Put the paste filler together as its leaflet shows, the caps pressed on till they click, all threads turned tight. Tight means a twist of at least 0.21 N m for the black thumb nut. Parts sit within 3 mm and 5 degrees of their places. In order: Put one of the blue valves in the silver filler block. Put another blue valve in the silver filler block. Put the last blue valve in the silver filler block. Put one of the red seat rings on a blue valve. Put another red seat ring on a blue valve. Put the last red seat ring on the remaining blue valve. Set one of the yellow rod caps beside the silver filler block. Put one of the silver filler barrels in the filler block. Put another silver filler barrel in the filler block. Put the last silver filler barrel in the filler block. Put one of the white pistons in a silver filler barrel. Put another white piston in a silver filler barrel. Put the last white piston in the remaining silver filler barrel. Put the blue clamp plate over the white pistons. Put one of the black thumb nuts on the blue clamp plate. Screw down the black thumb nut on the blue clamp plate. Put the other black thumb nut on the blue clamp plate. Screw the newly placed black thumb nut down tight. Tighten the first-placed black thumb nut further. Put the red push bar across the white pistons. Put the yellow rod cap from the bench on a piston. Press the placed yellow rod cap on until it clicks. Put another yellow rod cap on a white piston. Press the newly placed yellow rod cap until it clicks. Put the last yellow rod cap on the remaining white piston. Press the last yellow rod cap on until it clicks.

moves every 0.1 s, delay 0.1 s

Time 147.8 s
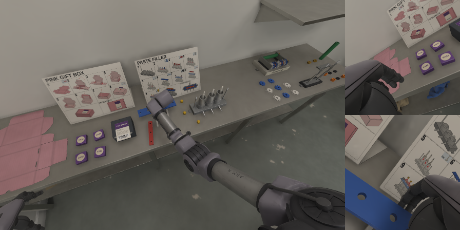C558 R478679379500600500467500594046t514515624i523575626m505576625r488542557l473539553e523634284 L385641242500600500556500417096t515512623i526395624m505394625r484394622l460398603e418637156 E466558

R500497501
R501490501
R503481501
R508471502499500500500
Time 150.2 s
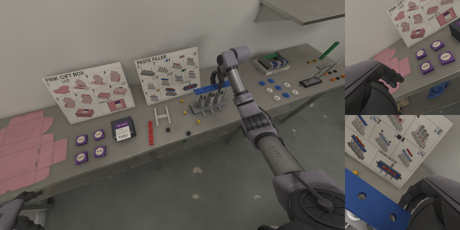C558 R565647393508595470470531590046t515515624i523575625m505575625r488542556l472539551e580618310 L385641243500600500556500417096t515512623i526395624m505394625r484394622l460398603e418637156 E466558

hold
R500503501499500500500
R499507502499499500500
R499508502
R500509501
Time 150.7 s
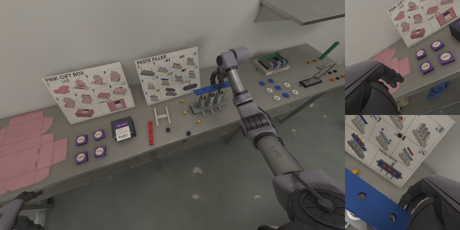C558 R565649394508595470469531590046t515515624i523575625m505575625r488542556l472539551e579618310 L385641243500600500556500417096t515512623i526395624m505394625r484394622l460398603e418637156 E466558

R500508501
R499508502
R499506502
R500505501
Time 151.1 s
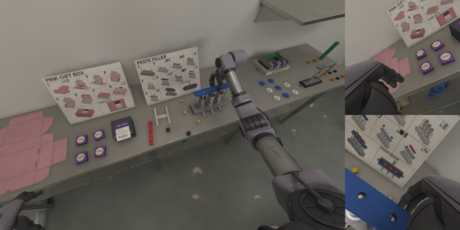C558 R564653394508595470469531590046t515515624i523575625m505575625r488542556l472539551e578618310 L385641243500600500556500417096t515512623i526395624m505394625r484394622l460398603e418637156 E466558

R501505500
R500505500
R500503499
R501500497
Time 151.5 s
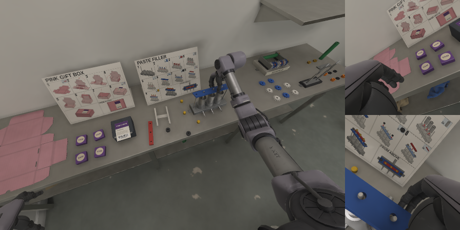C558 R564655394508595470469531590046t515515624i523575625m505575625r488542556l472539551e578619309 L385641243500600500556500417096t515512623i526395624m505394625r484394622l460398603e418637156 E466558

R502499497
R501499497500500501500
R501500498503500502500
R501501498506500503500
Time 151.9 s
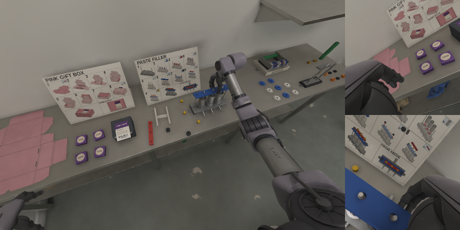C558 R565655393507595470469531590046t515515624i523575625m505575625r488542556l472539551e581620307 L385641243500600500556500417096t515512623i526395624m505394625r484394622l460398603e418637156 E466558

R501501498510500503500
R501501499513500504500
R501500499511500504500
R500499499508500504500
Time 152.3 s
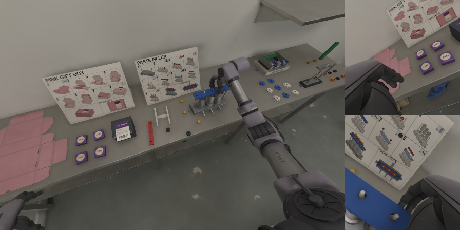C558 R565656393503599485467515593046t515515624i523575625m505575625r488542556l472539551e592624300 L385641243500600500555500417096t515512623i526395624m505394625r484394622l460398603e418637156 E466558

hold
hold
hold
R500501500
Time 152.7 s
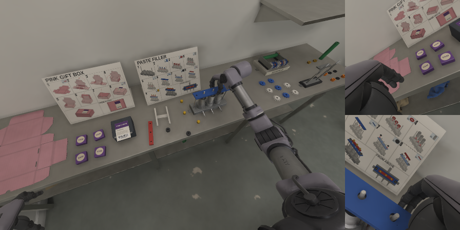C558 R565655393500600490467509594046t515515624i523575625m505575625r488542556l472539551e594624299 L385641243500600500556500417096t515512623i526395624m505394625r484394622l460398603e418637156 E466558

R501503500501500500500
R500505501
R500506501500499500500
R499505501499499500500
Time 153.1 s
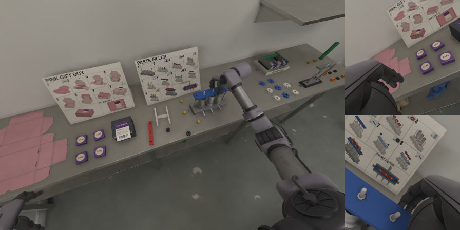C558 R565657393500600491467509594046t515515624i523575625m505575625r488542556l472539551e594625298 L385641243500600500556500417096t515512623i526395624m505394625r484394622l460398603e418637156 E466558

R500505501
R500505501
R499506501
R499506501
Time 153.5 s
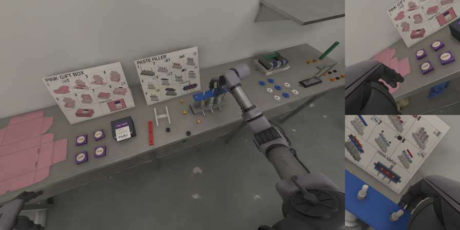C558 R565660393501599490466510594045t515515625i523575625m505575625r488542556l472539551e593626298 L385641243500600500556500417096t515512623i526395624m505394625r484394622l460398603e418637156 E466558

R500505500502500501500
R501503499505500502500
R501503499507500502500
R500503499506501502500
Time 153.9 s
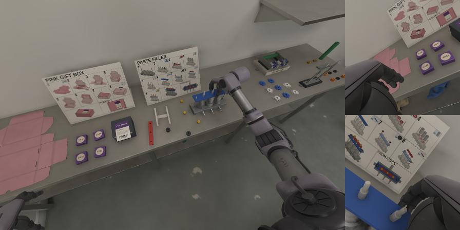C558 R565662393499600497466502594045t515515625i523575625m505575625r488542556l472539551e596627295 L385641243500600500555500417096t515512623i526395624m505394625r484394622l460398603e418637156 E466558

R500502499
R500501500501500501500
R500501500
hold
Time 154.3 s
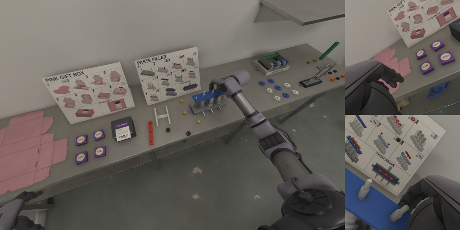C558 R565662393498600499466500594045t515514625i523575625m505575625r488542556l472539551e598627294 L385641243500600500555500417096t515512623i526395624m505394625r484394622l460398603e418637156 E466558

hold
Rt504532492i499484497m500485496r500501500l500501500
Rt501510499i500495499m500495499r500501500
Rt500499500i500501500m500501500r500499500l500499500
Rr500499500l500499500
Ri500501500m500501500
Rt500501500i500501500m500501500
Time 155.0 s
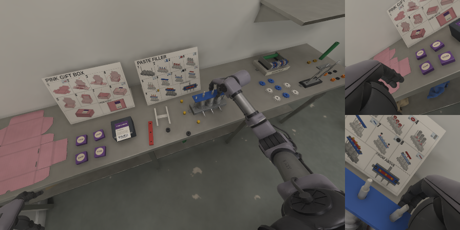C558 R565662393498600499466500594051t515511625i523577626m505577625r488542556l472539551e598627294 L385641243500600500556500417096t515512623i526395624m505394625r484394622l460398603e418637156 E466558

Rt500498500i500503500m500503500
Rt500495499i501506500m500507500r500499503l500500503
Rt500493499i501509500m500509500r500499505l500499504
Rt500496500i501506500r500500506l500499508
Rt500500501m500503500r500499506l500499507
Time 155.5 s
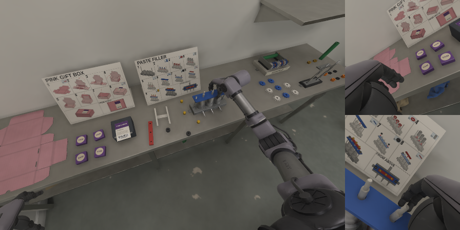C558 R565662393498600499466500594065t515506624i524585626m505585625r489541561l473538555e598627294 L385641243500600500556500417096t515512623i526395624m505394625r484394622l460398603e418637156 E466558

Rr500499505l500500507
R501500500t500504500i500498500m500498500r500499504l500500504
R501493500t500506500i500495500m500494500l500500501
R501483500t500509500i499492500m500491500
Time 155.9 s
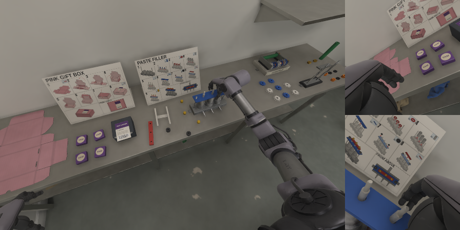C558 R565660393498600499467500594057t515510625i524582626m505582625r489540566l473538560e598627294 L385641243500600500555500417096t515512623i526395624m505394625r484394622l460398603e418637156 E466558

R501470500t500510500i500495500m500495500
R498463497t500503500i500495500m500495500
R487465484500500500500t500503500i500496500m500496500
R477475469t500503499m500497499
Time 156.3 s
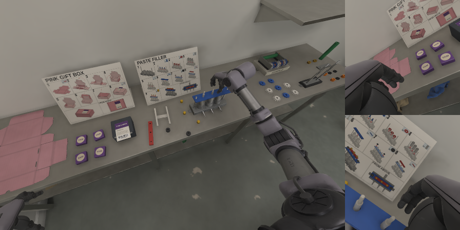C558 R563647390498600499467500594045t515516625i523577626m505576625r489540566l473538560e603622295 L385641243500600500555500417096t515512623i526395624m505394625r484394622l460398603e418637156 E466558

R468492457500500499500t501519496i499491498m500491497r500500498l500500498
R464504451t500502500i500499500m500499500r500500499l500499500
R463513450t501509498i500495499m500495499r500500499l500500499
R463517450499500500500t500492502i500504501m500504502r500500501l500500501
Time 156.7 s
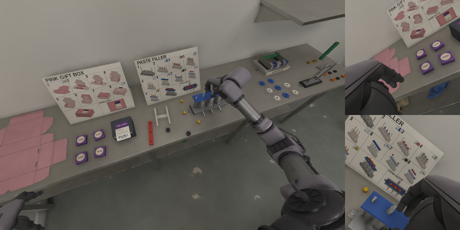C558 R549647371499600500467499594032t515525624i523572625m505572624r489540565l473537559e603630287 L385641243500600500556500417096t515512623i526395624m505394625r484394622l460398603e418637156 E466558

R463522451t500494501
R464525453
R466530454500500499500i500501500m500501500
R469534458
